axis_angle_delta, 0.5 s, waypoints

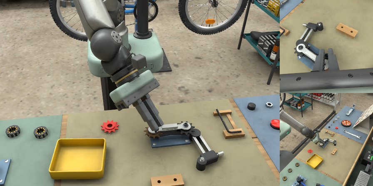R 651 78 952, 56 45 -69, 61 -79 -1, 8. Base. Camera 1128 -21 1426, -78 10 -62, 13 99 -1

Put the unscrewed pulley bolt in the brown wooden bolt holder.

position: 7.9 1.7 -1.1; rotation: -0.02 -0.04 -1.00 29.8; gripper: 0.0
base: 0.0 0.0 0.0
